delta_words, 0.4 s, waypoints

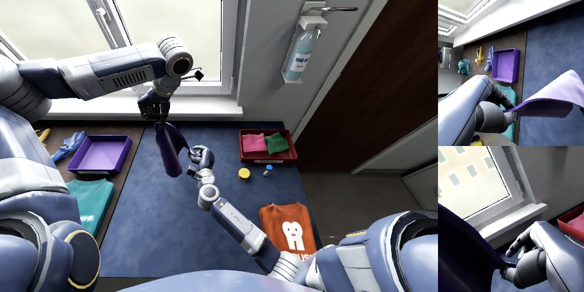R -112 570 381, -68 40 62, 61 -18 78, 7, tips 15 30 124, 16 60 126, 6 44 74, -10 40 66, -22 40 59. L -194 387 356, -8 89 -46, 76 -24 -60, 0, tips 14 -44 124, 16 -54 126, 6 -45 63, -10 -43 56, -22 -42 51. Base. Head 0 54. Camera 754, 0 81 58, 100 0 0

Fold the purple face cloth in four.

R close 7t500507500i501491500m500500499r500500499l500500500 L right 0 tipaway 0 open 1t507460475i510546470m500500500r500500500l500500500 B500500500
